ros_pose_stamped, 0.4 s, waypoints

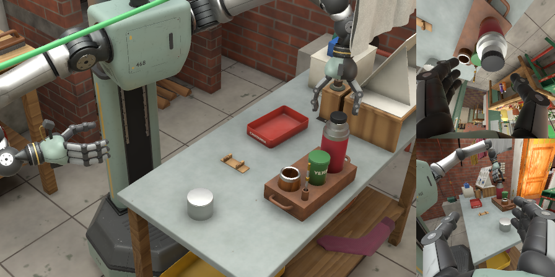R 431 -355 285, 16 99 0, 99 -16 -1, 100, tips 0 -59 145, 23 58 147, 0 58 147, -23 57 146. L 680 285 276, 24 -27 -93, 78 63 1, 95, tips 0 57 145, 23 -56 147, 0 -56 147, -23 -55 147. Base. Camera 1588 -788 1171, -66 45 -60, 57 82 0
right_pose: {position: {x: 0.4314, y: -0.3545, z: 0.2854}, orientation: {x: -0.540, y: -0.457, z: -0.536, w: 0.461}}
right_gripper: {position: 0.0996}
right_thumb: {thumb_x: 0.0000, thumb_y: -0.0594, thumb_z: 0.1450}
right_index: {index_x: 0.0230, index_y: 0.0578, index_z: 0.1465}
right_middle: {middle_x: 0.0000, middle_y: 0.0579, middle_z: 0.1466}
right_ring: {ring_x: -0.0230, ring_y: 0.0574, ring_z: 0.1464}
left_pose: {position: {x: 0.6800, y: 0.2849, z: 0.2761}, orientation: {x: 0.424, y: 0.887, z: -0.073, w: 0.168}}
left_gripper: {position: 0.0949}
left_thumb: {thumb_x: 0.0000, thumb_y: 0.0570, thumb_z: 0.1449}
left_index: {index_x: 0.0230, index_y: -0.0559, index_z: 0.1471}
left_middle: {middle_x: 0.0000, middle_y: -0.0556, middle_z: 0.1469}
left_ring: {ring_x: -0.0230, ring_y: -0.0555, ring_z: 0.1468}
base: {forward: 0.0000, left: 0.0000, turn_left: 0.000}

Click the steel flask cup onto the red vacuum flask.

right_pose: {position: {x: 0.4312, y: -0.3558, z: 0.2850}, orientation: {x: -0.539, y: -0.457, z: -0.536, w: 0.462}}
right_gripper: {position: 0.1003}
right_thumb: {thumb_x: 0.0000, thumb_y: -0.0604, thumb_z: 0.1448}
right_index: {index_x: 0.0230, index_y: 0.0582, index_z: 0.1465}
right_middle: {middle_x: 0.0000, middle_y: 0.0576, middle_z: 0.1464}
right_ring: {ring_x: -0.0230, ring_y: 0.0572, ring_z: 0.1463}
left_pose: {position: {x: 0.6848, y: 0.1392, z: 0.3115}, orientation: {x: 0.424, y: 0.890, z: -0.069, w: 0.153}}
left_gripper: {position: 0.1015}
left_thumb: {thumb_x: 0.0000, thumb_y: 0.0606, thumb_z: 0.1448}
left_index: {index_x: 0.0230, index_y: -0.0589, index_z: 0.1470}
left_middle: {middle_x: 0.0000, middle_y: -0.0587, middle_z: 0.1467}
left_ring: {ring_x: -0.0230, ring_y: -0.0591, ring_z: 0.1466}
